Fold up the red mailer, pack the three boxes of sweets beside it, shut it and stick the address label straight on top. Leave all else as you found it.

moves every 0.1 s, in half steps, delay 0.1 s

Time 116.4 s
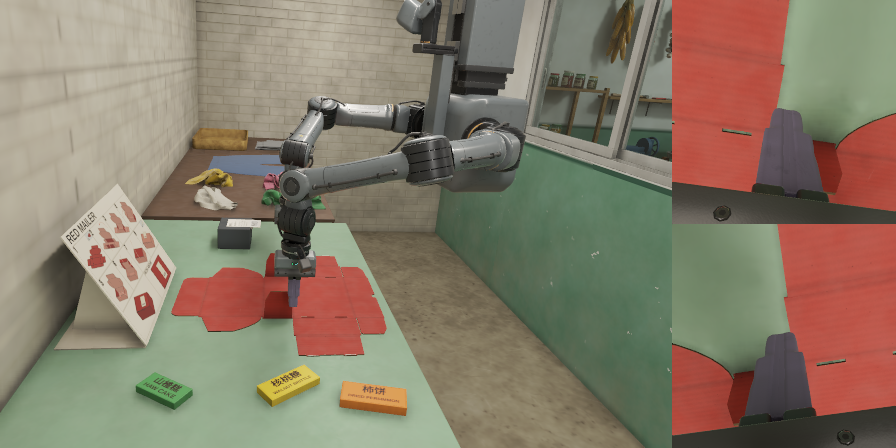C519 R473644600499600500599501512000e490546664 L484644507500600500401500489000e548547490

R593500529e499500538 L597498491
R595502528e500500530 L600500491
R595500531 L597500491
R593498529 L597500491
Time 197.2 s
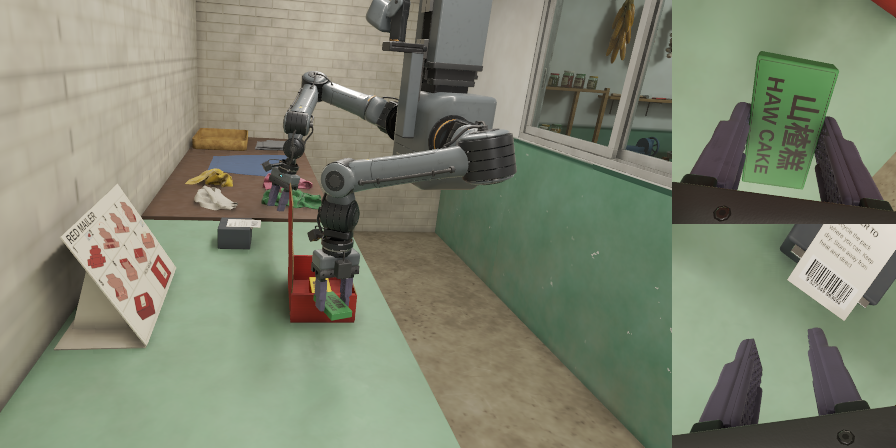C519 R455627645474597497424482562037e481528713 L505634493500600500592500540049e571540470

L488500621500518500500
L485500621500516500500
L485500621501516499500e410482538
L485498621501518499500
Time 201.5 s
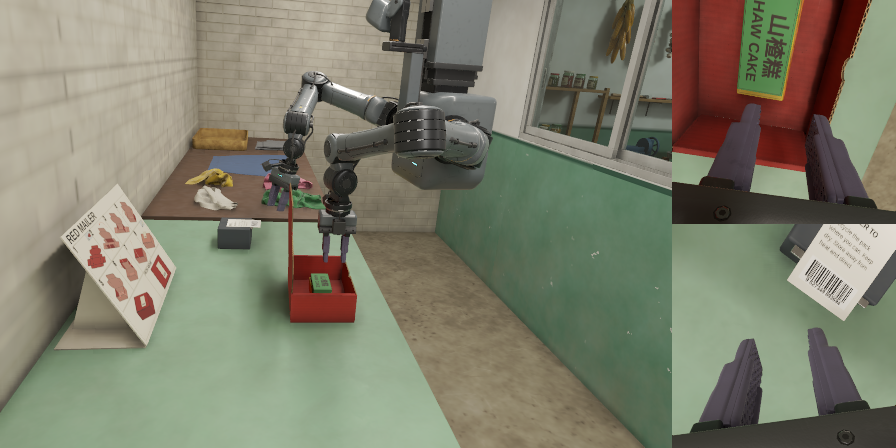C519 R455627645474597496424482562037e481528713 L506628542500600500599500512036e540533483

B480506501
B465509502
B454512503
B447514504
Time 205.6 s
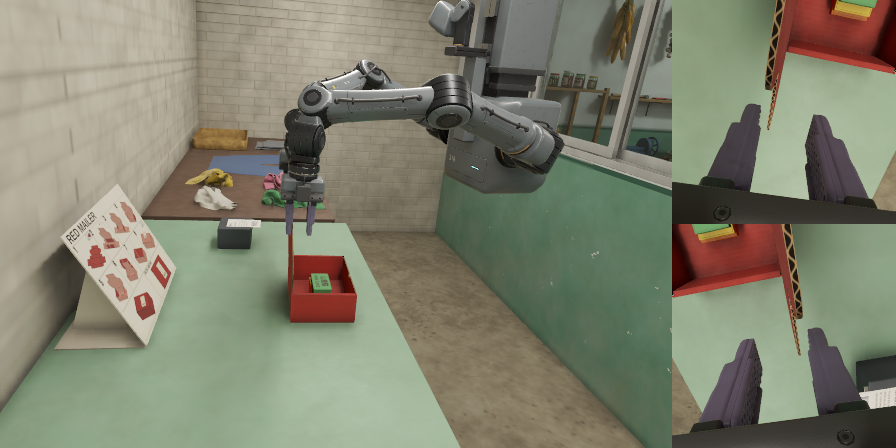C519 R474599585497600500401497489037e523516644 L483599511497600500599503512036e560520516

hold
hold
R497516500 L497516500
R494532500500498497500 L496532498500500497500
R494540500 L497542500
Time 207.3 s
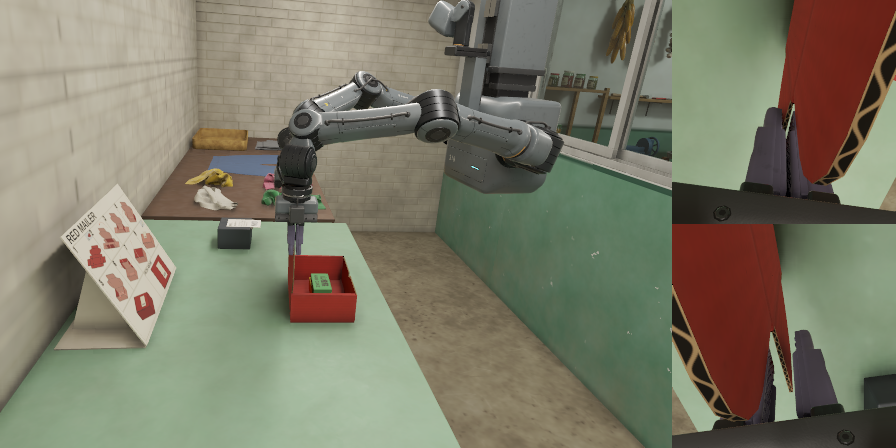C519 R472612585501600500401501488012e521524640 L481611511500600500599499512003e555528520

hold
L500500500
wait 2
R513500499500524503500 L513502502500476503500
R524500500498548507500 L525502504501452507500
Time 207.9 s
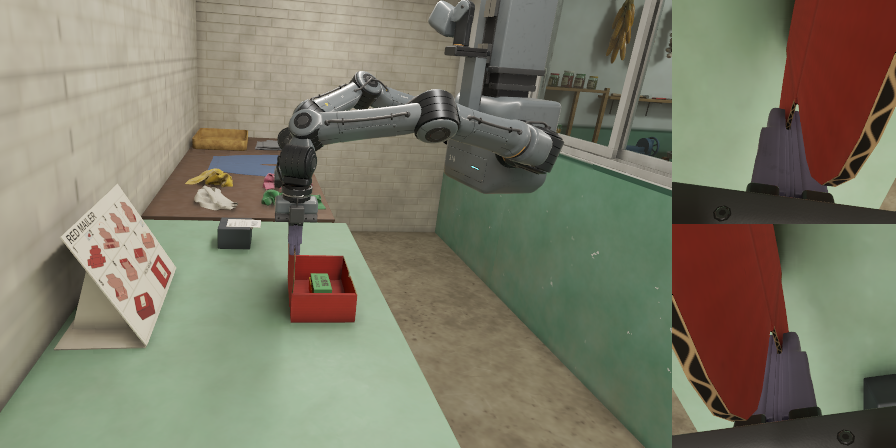C519 R472612585500600500400500491002e521524640 L481611511500600500599500514002e555528520

R530502497497556508500 L528502507501444510500
R530502497495558510500 L528502510504442510500
R530504495494558508500 L526504511505442512500
R527504492494558508500 L525504513507442510500
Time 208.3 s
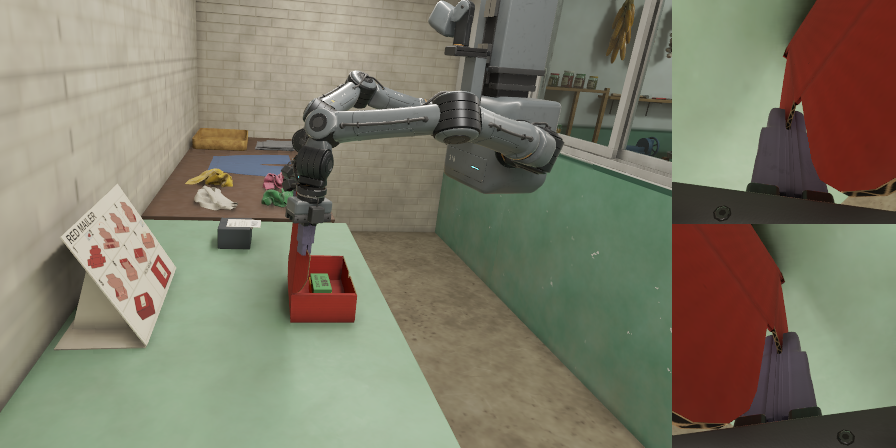C519 R479612585492600499406493533002e518524648 L487612512493600498584507554002e563527506

R526504490491558508500e499492511 L523504514507442510500
R525506489491558508500e503488506 L522506515508442512500
R523506487490558509500e500498503 L520506517511442512500
R522506486488558508500e502496496 L519506518511444512500
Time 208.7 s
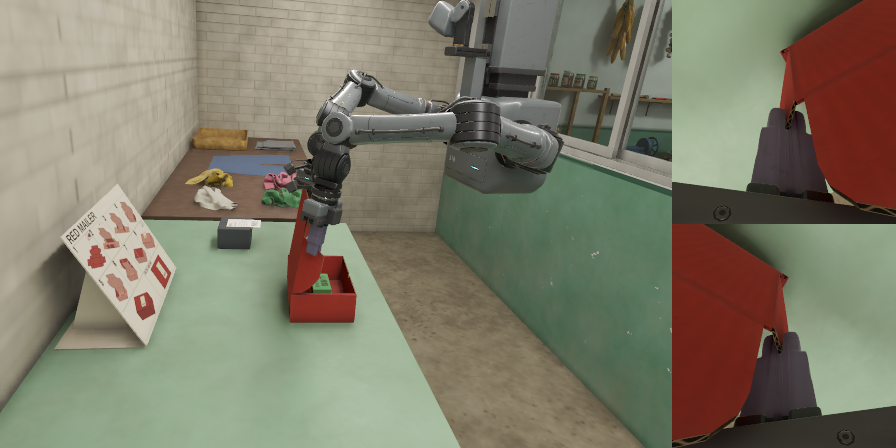C519 R484613583484599498430490570002e518523651 L492613515485599498552510585002e571529496

R522506486488556508500e502498493 L516506518511444512500
R521506484487556506500e499508493 L515506519512444511500
R517508482485556508500e502502490 L512508519514444512500
R517508482485554508500e506494486 L512508519514446512500
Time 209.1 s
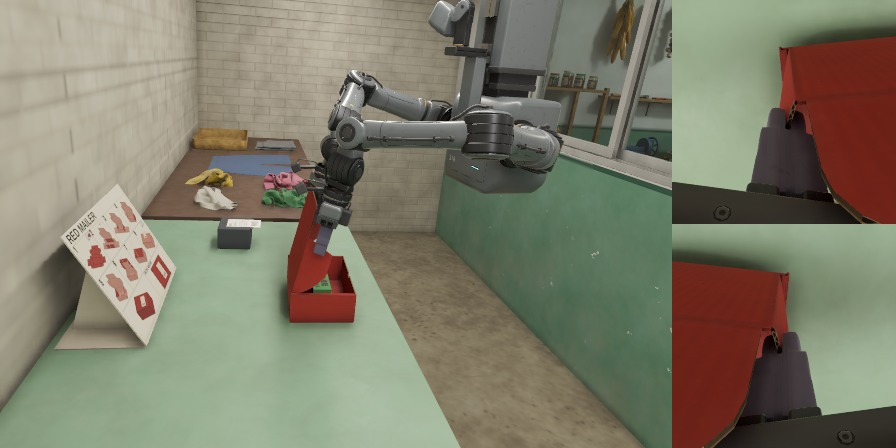C519 R488614580476597497467495594002e518524651 L496614519477597497511506599002e576533490

R518510487485542511500e503498492 L515510516512458516500
R522514491489528518500 L518514514507472520500
R527520497491514526500 L524520508503486530500
R530526500494504532500 L528526504498496534500
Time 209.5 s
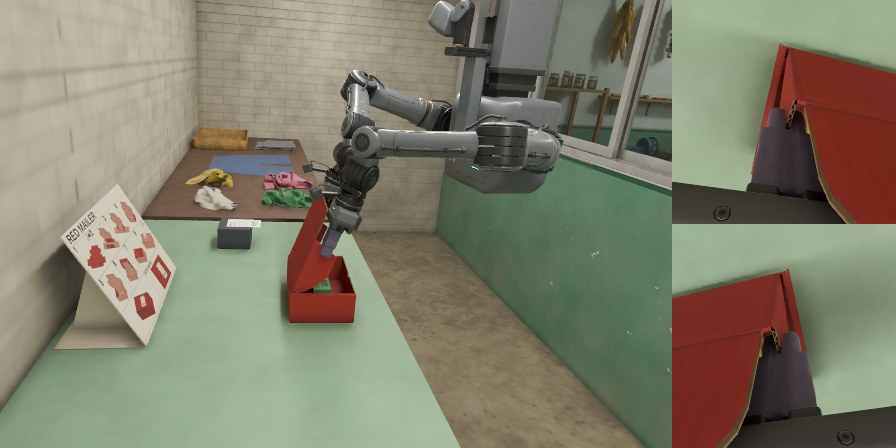C519 R492617578463593496494502600002e519523648 L499617522464593495482498598002e582537485

R531530502495500534500 L531530504497500535500
R530530503497500532500 L528530504498502534500
R525530501498498531500e523504442 L522530504497502532500
R521530503498498528500e532498434 L520528504496502528500
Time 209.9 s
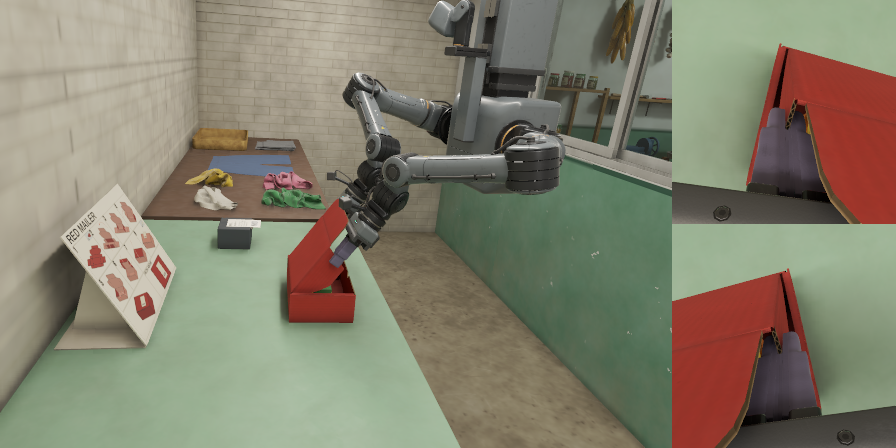C519 R498623579440580493494504600002e520525641 L505623523440580493483496598002e595545476

R518526502499498525500e530508438 L517526504496502525500
R515524502500498521511e526520445 L514522501496502520500
R510516499501498513500 L508514500497502511500
R504506499501498504500
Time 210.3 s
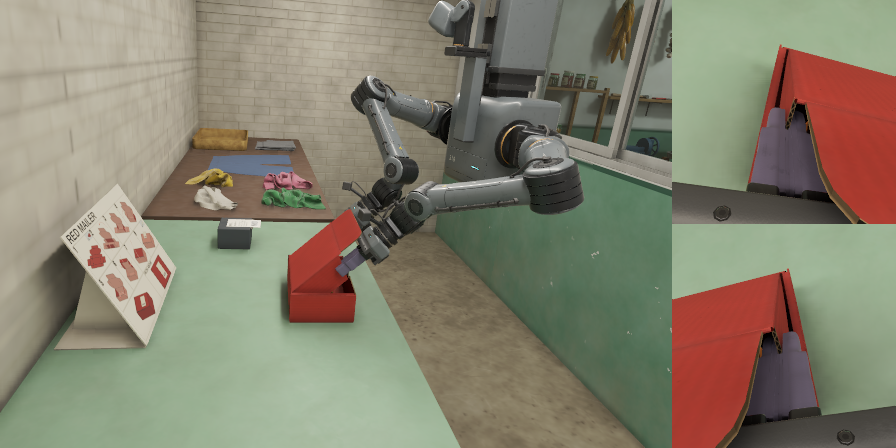C519 R502628579427568492492504600002e527527628 L509628523426567491484496599002e606552473

hold
hold
R500502500
L500502500
hold
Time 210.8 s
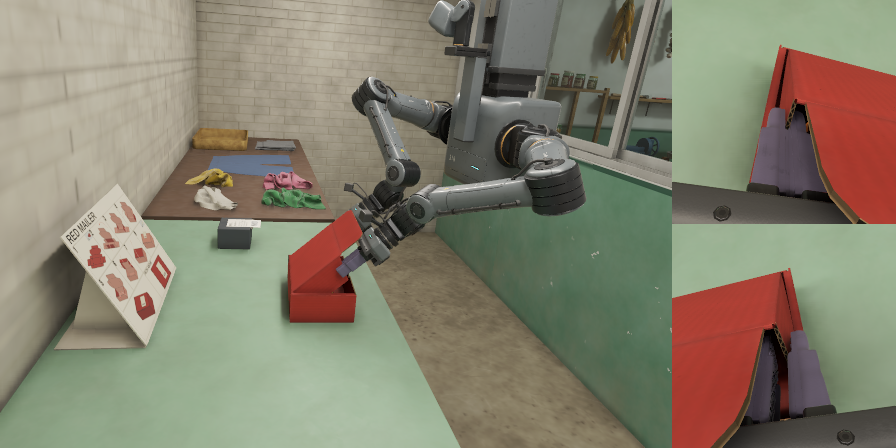C519 R502628579426567492492504600013e527528626 L509628523426567491485496599002e607553472

hold
R515486502
R532470503e519468488
R539464505e532452479
R535466509e533448483
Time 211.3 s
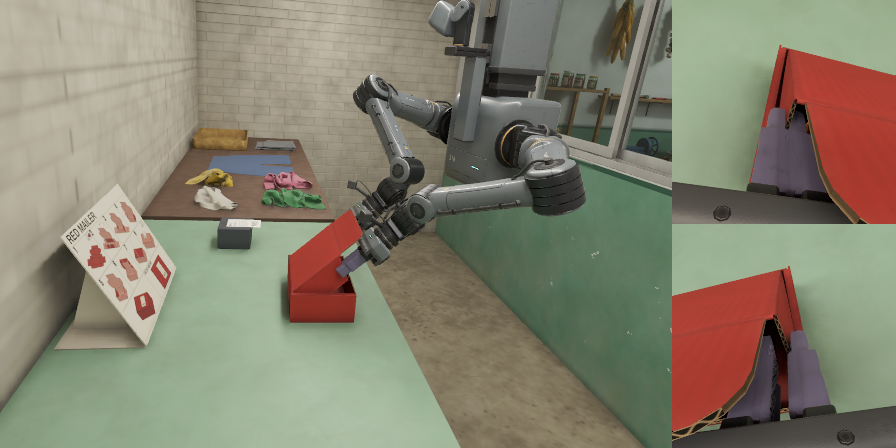C519 R506625579426567491492504600013e529524625 L509628523426567491485496599002e607553472

R517476525502500493500e516448509
R499486544505498485500e487456549
R488488567506496476500e462458596
R489482580507496469496e456456628
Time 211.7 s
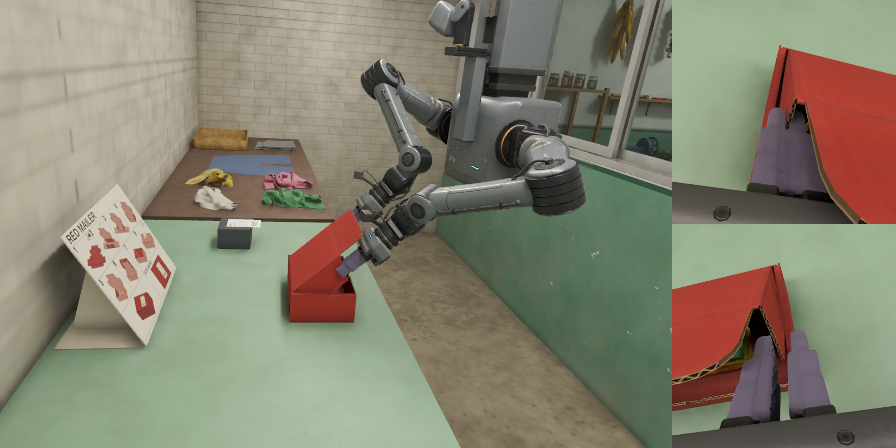C519 R510619585430571492491503600013e532514628 L509628523426567491485496599002e607553472

R488460567508496464500e468454639
R489442539506496462487
R493430504505498461500
R497432473502498463500
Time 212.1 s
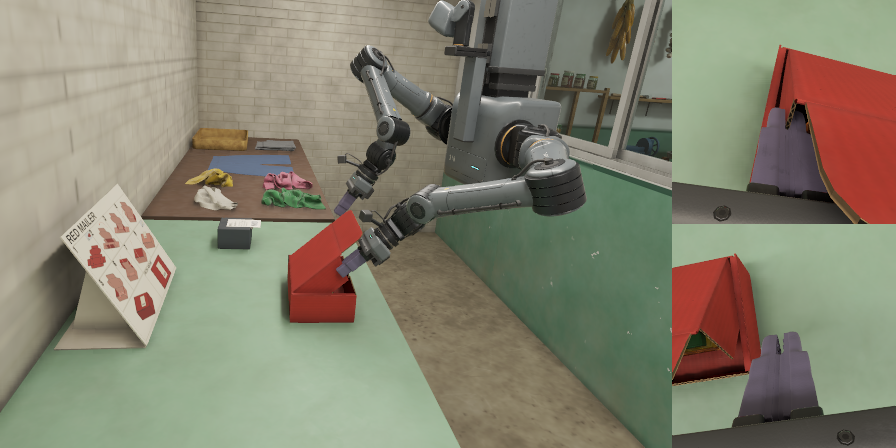C519 R507611598450587494488500599000e525504656 L509628523426567491485496599002e607553472

R503452438496498477500
R508478410492498491500e507502454
R513496394489496497500e509510433
R513500389487496498500e509516430
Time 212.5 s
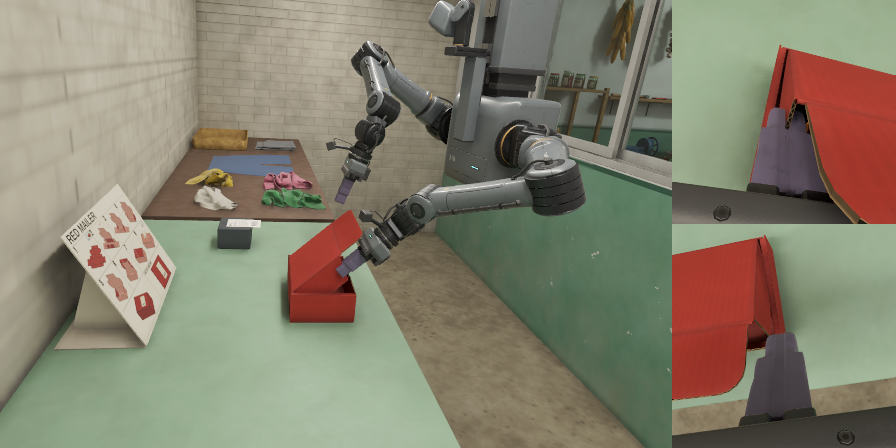C519 R508601586467594492487504599000e526502657 L509628523426567491485496599002e607553472

R513502392489496499500
R514502399489496499500
R512504417490496501500
R510506440493498501500
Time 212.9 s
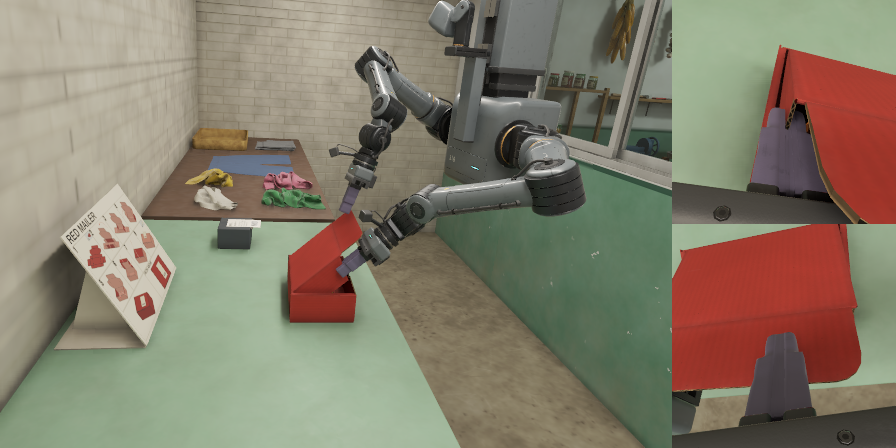C519 R511601562469593483484513598000e529506642 L509628523426567491485497599002e607553472

R513512467494498500500
R516518488
R511514501
hold
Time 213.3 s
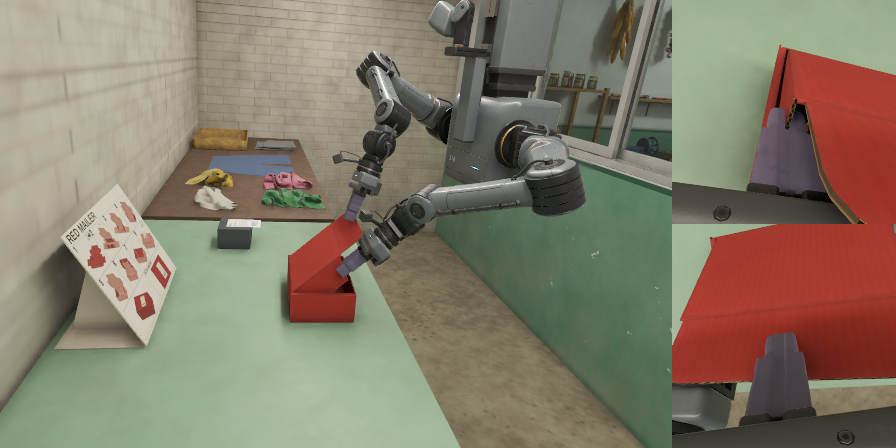C519 R514604554469593479482516597000e530509636 L509628523426567491485497599002e607553472

hold
hold
L500500500501500499511
hold
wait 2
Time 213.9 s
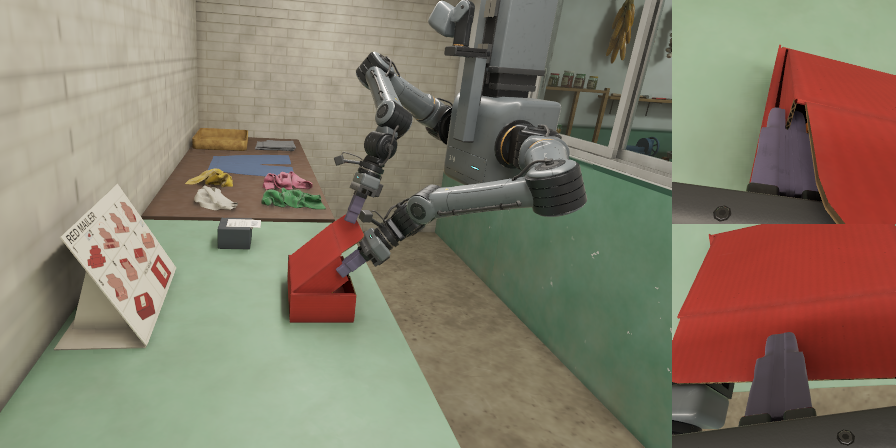C519 R514604554469593479482517597000e530509636 L509628523426567492485496599002e607553472

hold
hold
L503498500
L517486501
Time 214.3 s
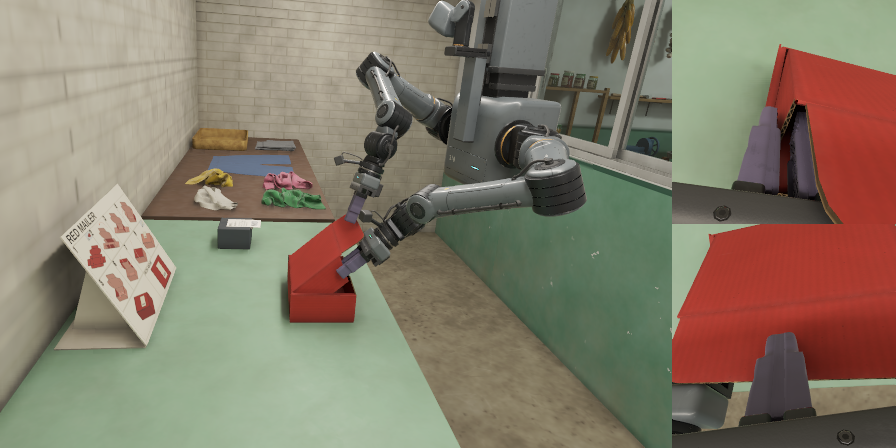C519 R514604554469593479482517597000e530509636 L509628523426567492485496599013e607553472

L532472503
L538466503
L535468500
L522476477499500490500e520476495
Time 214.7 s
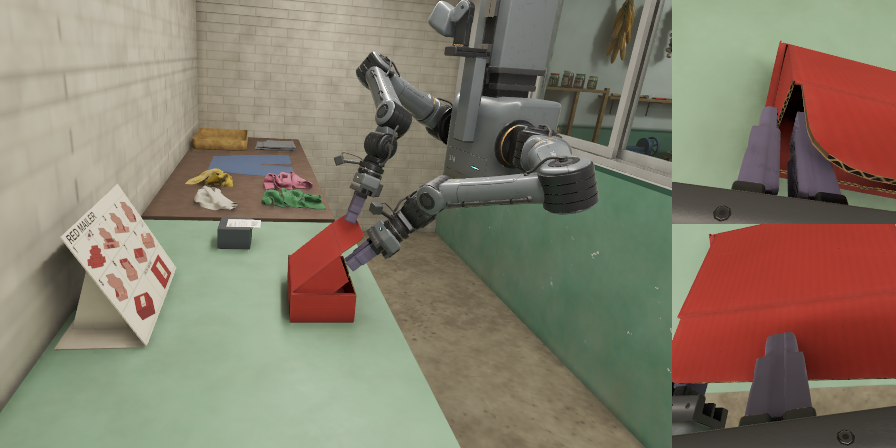C519 R514604554469593478482517597000e530509636 L516622524426567492485496599013e612551471

L510486451500502482500e520474498
L503486425499504474500e520472495
L502488415499506469516
L477490432500504476500
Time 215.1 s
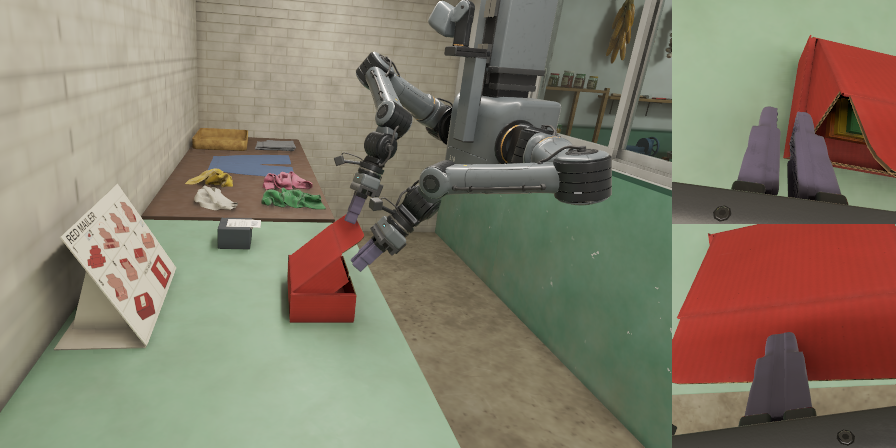C519 R514605554469593479482517597000e529509636 L518618512437577493487499599013e618546470

R503502500 L450502459499502487537
R511514503502500496500 L429512481
R521526503502500490500 L418516493499500501540
R528532502502500487500 L419518506498500504535
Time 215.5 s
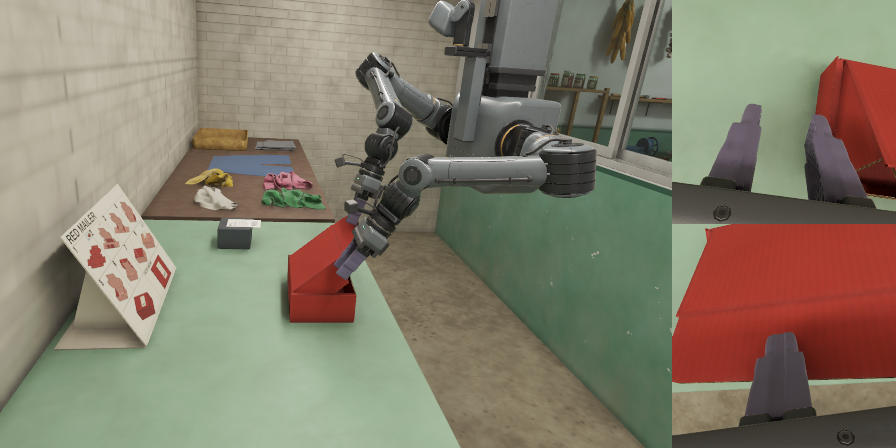C519 R516606554471593479483516597000e529510636 L506619503444582494489500599042e610544471

R530536503502500487500e493518495 L423518519500500506527
R531538504501500486500e492520497 L427520539504502507500
R531540504501500486500e490524498 L429522561507506510507
R528542504502500487500 L433524579508508512500e439516531
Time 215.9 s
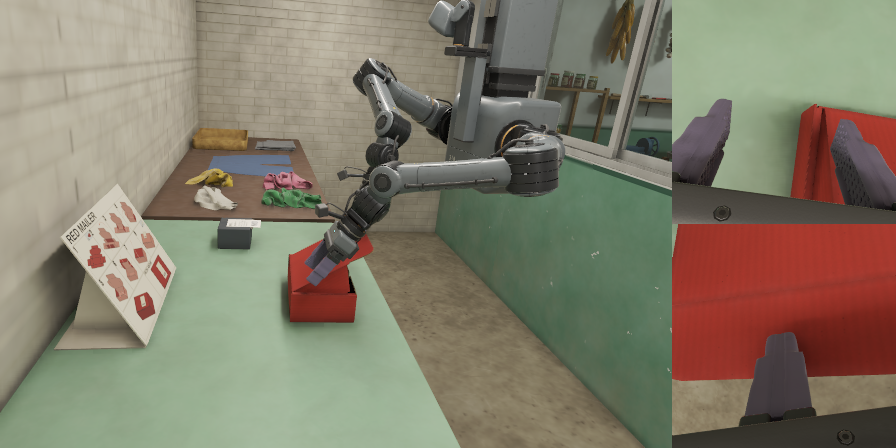C519 R522614555480596480484517597000e527514635 L489624509440580496490498599083e595546477

R525544504502500487500 L439526590509508510507
R521544503501500486500 L440526594511508512500
R518546502501500486500 L444528590509508513503
R515546502501500486500 L458534570506506513500
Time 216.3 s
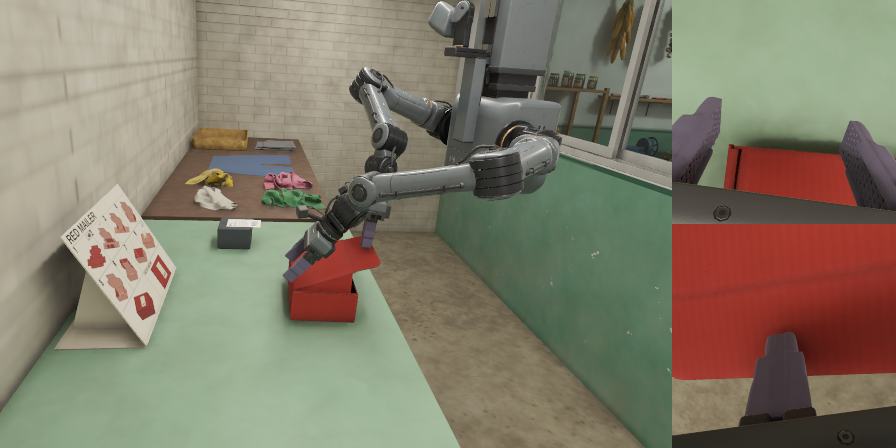C519 R527624556490598481486517598000e525521634 L475629528434575505497490599094e582551484

R514546501502500487500 L473540548504506513500
R513546502501500489500 L490548525502504514500
R511544501502500490500 L500548508499500514500
R508540500502500493500 L511536501499498511500e510522496
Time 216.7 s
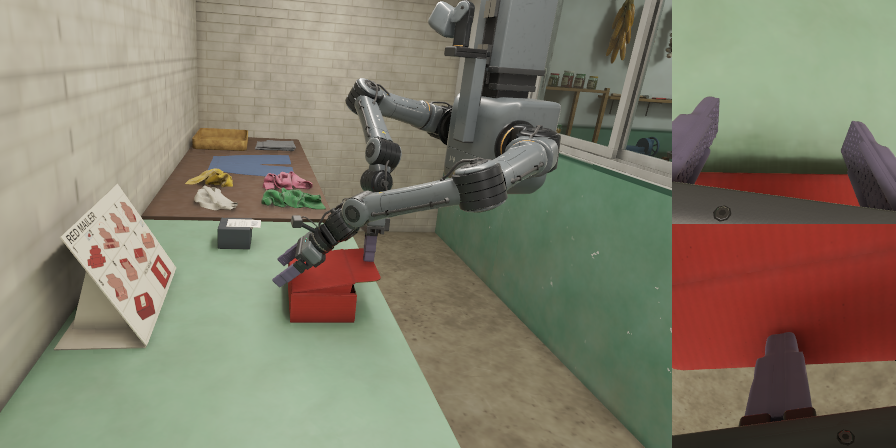C519 R530634556499598482488518598000e523529634 L470639537427568509501488599094e576559489

R506538500500500494500 L516518499500500508500e510508493
R503538500 L510508499
R503540500 L504504502
R500540500
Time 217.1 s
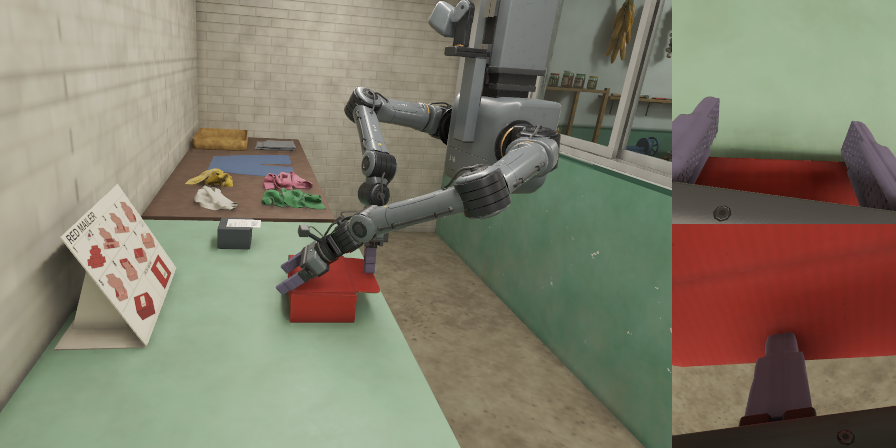C519 R531642556502599483488517598000e522535632 L472642537424564508502489599094e578562488

R503546500e502524490
R504552502
R506554500
R504550502
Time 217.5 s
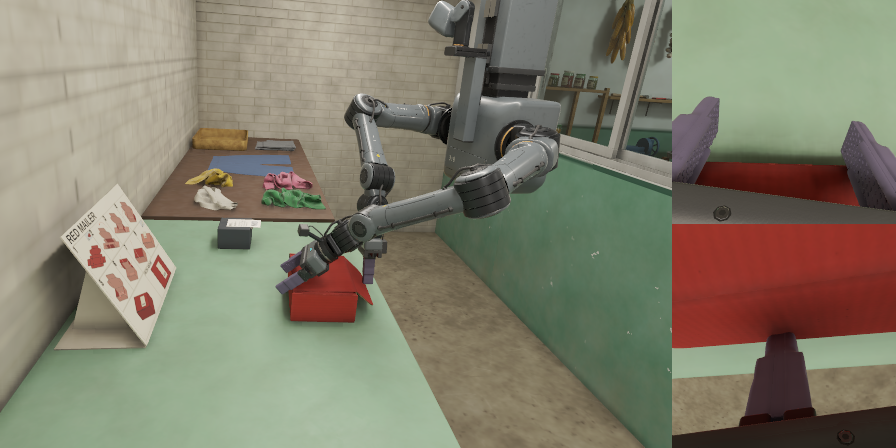C519 R531651556501598483488517598000e523540630 L472642538424564508502489599094e578562489

R503544503
R499528501
hold
hold
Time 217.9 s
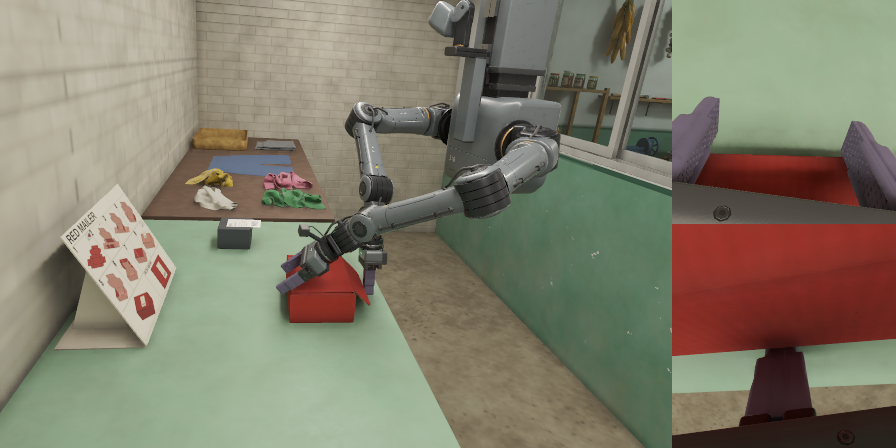C519 R532658556502598483488517598000e523546629 L472642537424564508502489599094e578562488

hold
R494484500 L501504501502500487500
R494470500 L501508501503500476500
R492464500 L501508501503500473500
R492464500 L504510502504500472500
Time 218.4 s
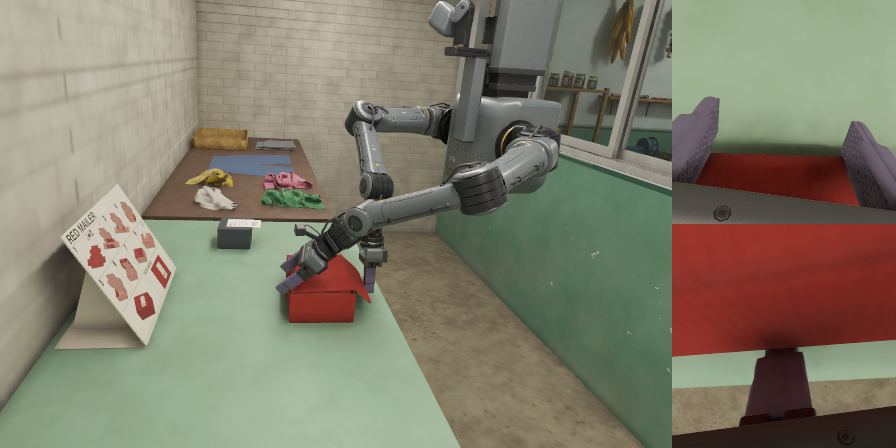C519 R532656556503599483488517598000e523545629 L472643538430570509501488599094e576560490

R486462499 L506510500503500470500
R480458499 L506510500503500473500
R477460499e501468504 L506508500501500483500
R473464497498500504500
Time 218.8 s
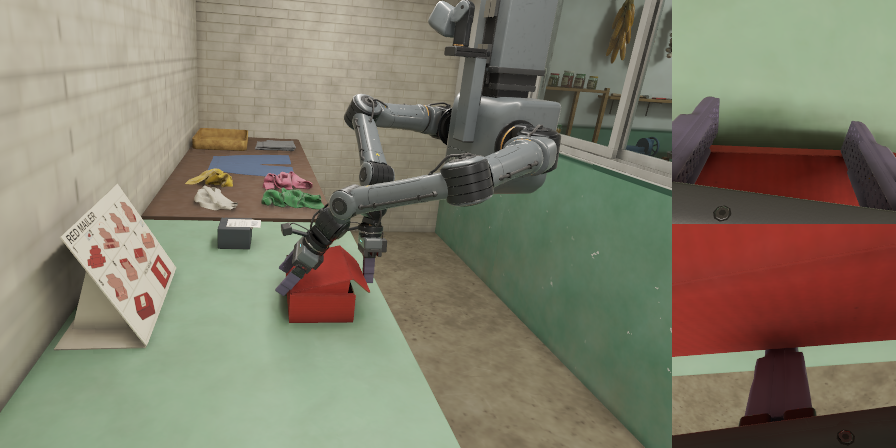C519 R531648556503599483488517598000e522540631 L472643538445583511498485599094e570557495

R468470497498500507500
R462476497498502510500
R462484497499502511500
R463492498500500508500
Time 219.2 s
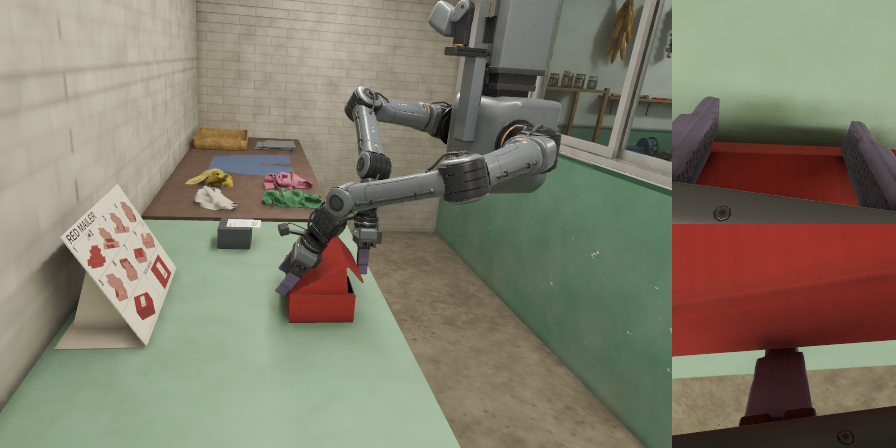C519 R525642555499598482487518598000e522535632 L472644538447584511497485599094e569557495

R465496497500500508500
R466496498500502508500
R479496497
R489496499
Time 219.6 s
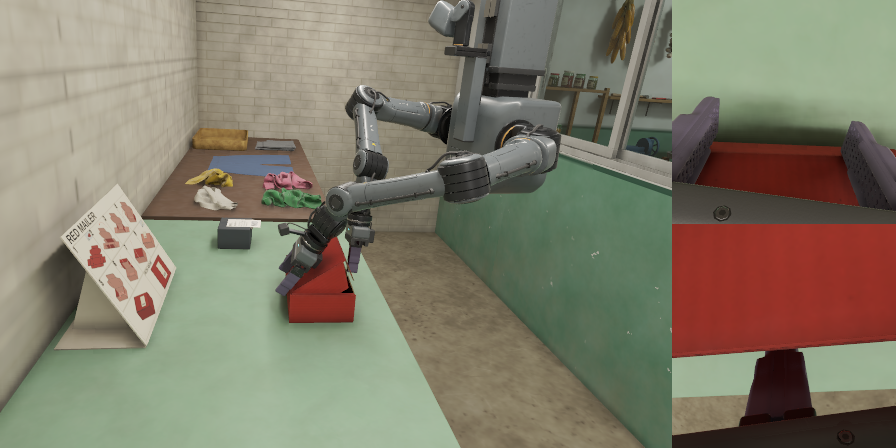C519 R518641555493598482486517598000e523534631 L472644538447584511497485599094e569557496

R494496500499500501500
hold
hold
L503504500499502511500
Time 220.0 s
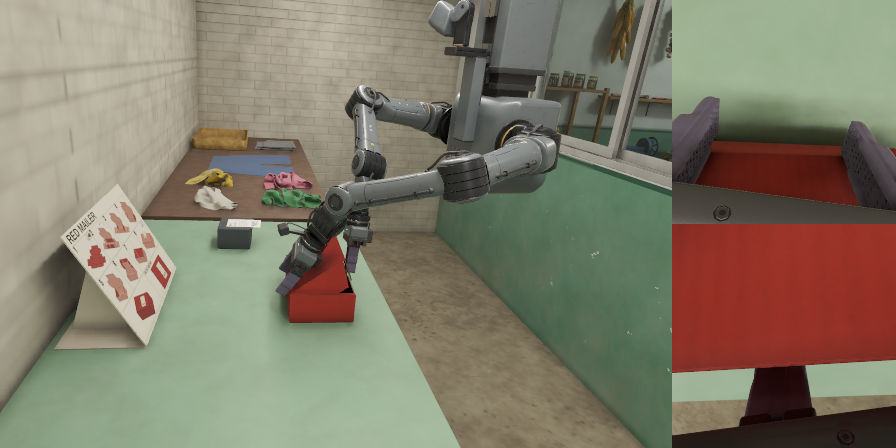C519 R517641555492598482486517598000e523534631 L472644538448585511497485599094e569556496

L503502500497502524500
L503502500497500530500
L504504499497500530500
L503504500498500531500
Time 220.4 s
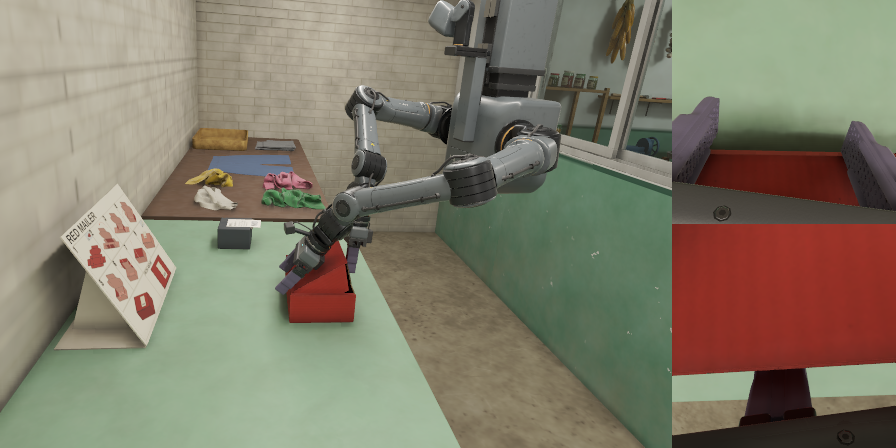C519 R517641555493598482486517598000e523534631 L472642538438578510499487599094e573558492

L501500499498498531500
L501502499498500518500
L501502499498500507500
hold
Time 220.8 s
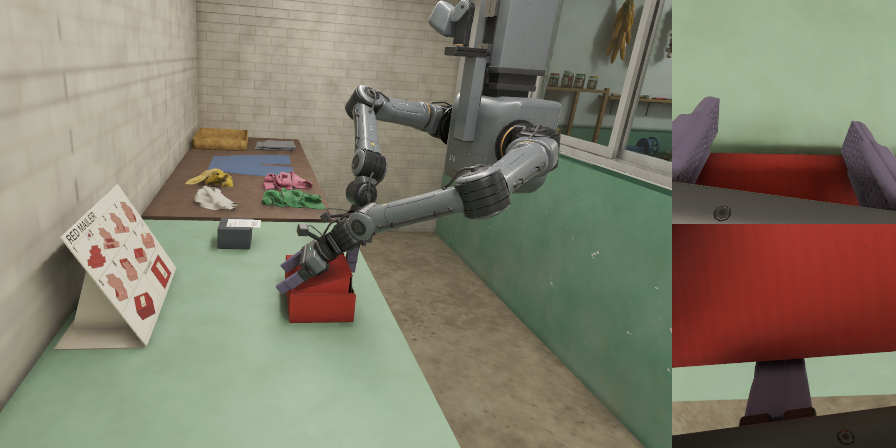C519 R517641555492598481486517598000e523534631 L472642538425565509501488599094e578562488

hold
R511486501500500508500 L497502500501500483500
R524470503498500515500 L492496500503500465500
R518448502498500518500 L490478498503500465500
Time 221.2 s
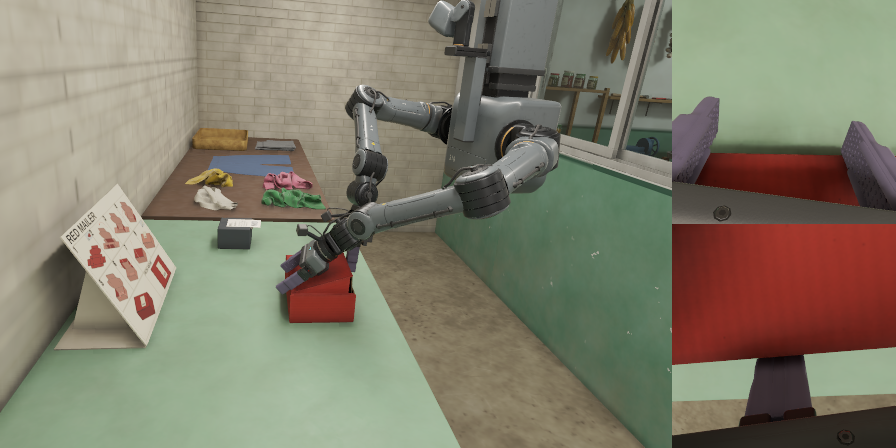C519 R518640555490598481486517598000e523533631 L472642538428569509501488599094e577561489

R501432501498502518500 L490460498503500470500
R475442496499500514500e511458503 L496450493503500470500
R449466494501500507500e507476502 L503446489502500469500
R445490493e501496501 L519454470498498477500
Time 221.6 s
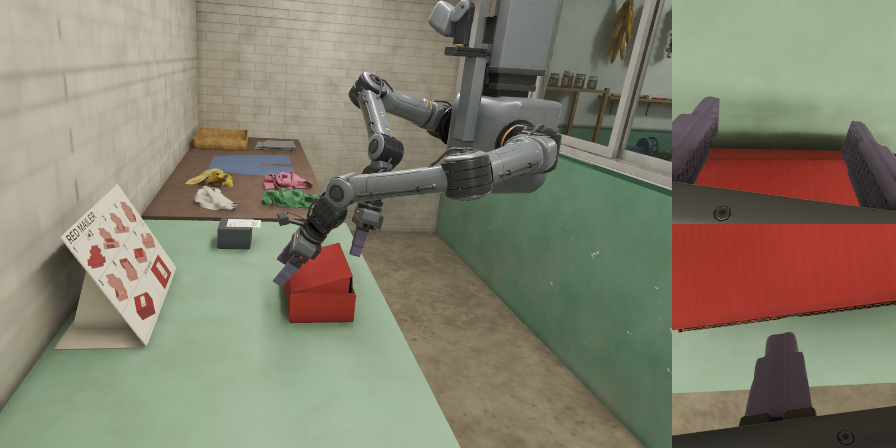C519 R518628555478595480484517597000e525524632 L470635537447584512498485599094e569553495

R456512496 L534464451494496487500e518460481
R479534497 L552476435492496491500
R493548498 L553476433492496494500
R500552500 L556480431490496492500
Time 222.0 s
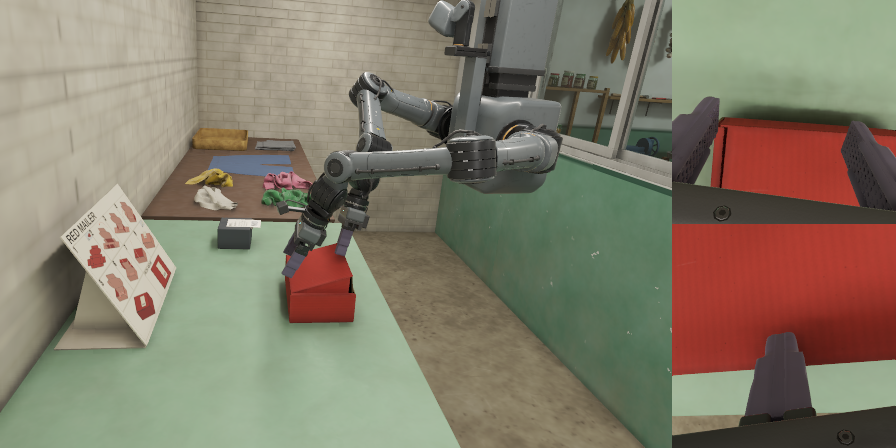C519 R509629554477595480484517597000e525525632 L477627527458590508494489599094e572545492

R500548500 L555480429490496492500
R499532501 L553480431492496491500
R500518500 L555480432492496491500
R500512500 L544482444493498495500
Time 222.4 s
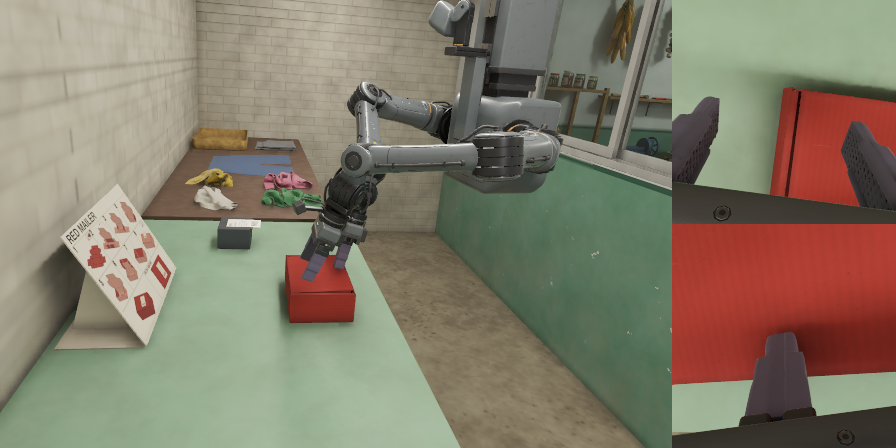C519 R509639554477595480484517597000e524532630 L490622512463593500490496599094e582541484

R500512500e496514504 L535488458495498497500
L518494478497498497500
L505498493
hold
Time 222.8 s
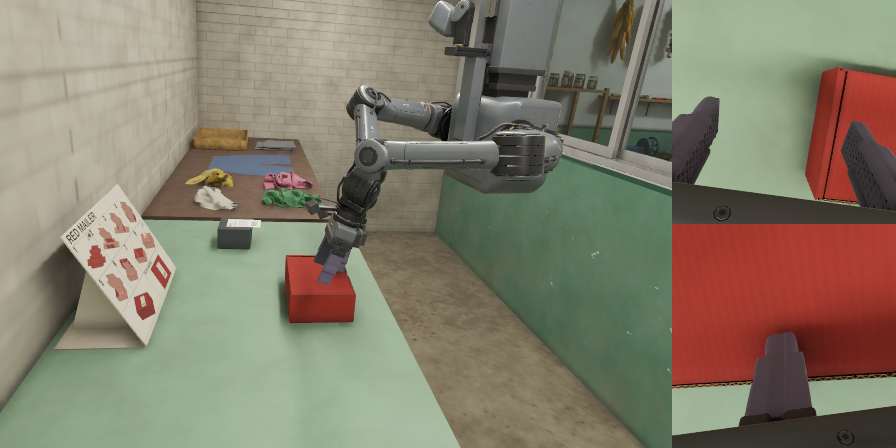C519 R509641554477595480484517597000e524534630 L498619503466594496488500599094e589539480

L500500500
R500498500
R501478501
R501454504499498501500
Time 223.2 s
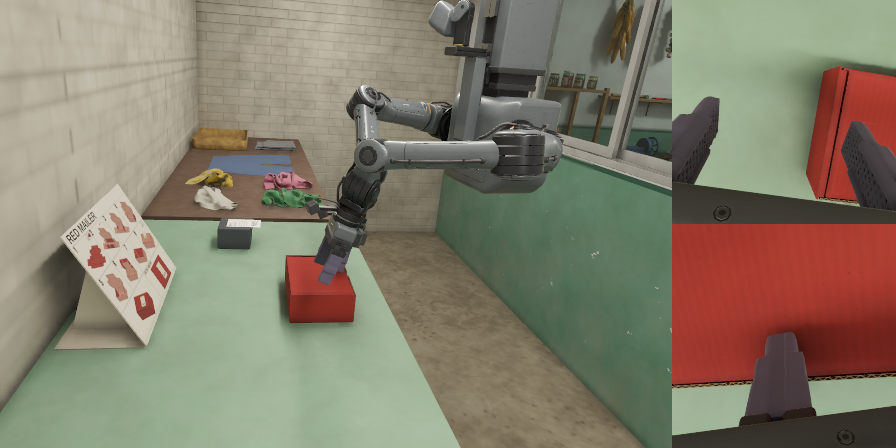C519 R509640554477595480484516597000e524534630 L498619502466594496488500599094e589539480

R495440510
R487442522494502503510
R471462548483512505506
R455484573474520507507
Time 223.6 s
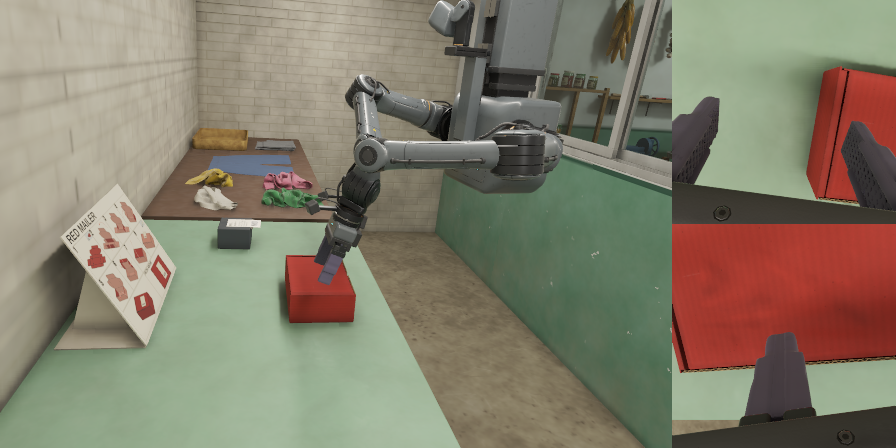C519 R507628557475594476485520597000e522526636 L498619502466594496488500599094e589539480

R446496583473524508500e467498616
R443498586471526510509e475502616
R443498589470526508500e482510624
R441500590470526508500e489522628
